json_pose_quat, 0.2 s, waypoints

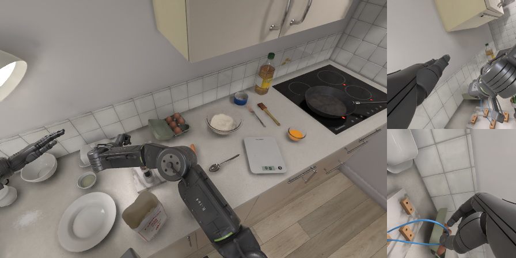R 661 -46 164, 11 -58 -81, 98 -5 18, 8, tips 12 26 104, 13 55 105, 5 37 62, -8 34 55, -18 33 50. L 593 168 322, 0 -60 -80, -62 62 -47, 25, tips 46 -87 63, 23 -121 81, 3 -129 86, -15 -122 82, -33 -101 75. Base. Camera 78 -89 836, 60 -28 -75, -46 -89 -4
{"right": {"position": [0.661, -0.046, 0.164], "rotation": [0.266, 0.708, 0.635, -0.159], "gripper": 0.008, "thumb": [0.012, 0.026, 0.104], "index": [0.013, 0.055, 0.105], "middle": [0.005, 0.037, 0.062], "ring": [-0.008, 0.034, 0.055], "little": [-0.018, 0.033, 0.050]}, "left": {"position": [0.593, 0.168, 0.322], "rotation": [0.103, 0.314, -0.895, 0.301], "gripper": 0.025, "thumb": [0.046, -0.087, 0.063], "index": [0.023, -0.121, 0.081], "middle": [0.003, -0.129, 0.086], "ring": [-0.015, -0.122, 0.082], "little": [-0.033, -0.101, 0.075]}, "base": [0.000, 0.000, 0.000]}

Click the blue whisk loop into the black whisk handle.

{"right": {"position": [0.660, -0.046, 0.165], "gripper": 0.003, "thumb": [0.012, 0.029, 0.104], "index": [0.013, 0.051, 0.105], "ring": [-0.008, 0.034, 0.056], "little": [-0.018, 0.033, 0.049]}, "left": {"index": [0.023, -0.121, 0.080], "ring": [-0.014, -0.121, 0.082], "little": [-0.033, -0.102, 0.072]}}
